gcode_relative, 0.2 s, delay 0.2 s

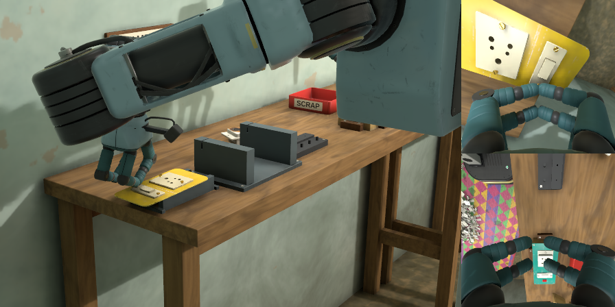R 394 -433 144, 0 0 -100, 100 0 0, 14, tips 19 -15 109, 19 15 109, -19 15 109, -19 -15 110. L 488 154 26, 10 -1 -99, -34 94 -4, 0, tips 19 7 108, 19 -6 107, -19 -6 107, -19 6 107. Base. Camera -313 898 434, 59 -75 -31, -79 -62 0

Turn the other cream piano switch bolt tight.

T1 G91 G1 X0.0 Y0.0 Z0.0 A0.0 B0.0 C0.0 S13.4
T2 G91 G1 X-0.6 Y0.4 Z0.4 A0.0 B0.0 C0.0 S12.4
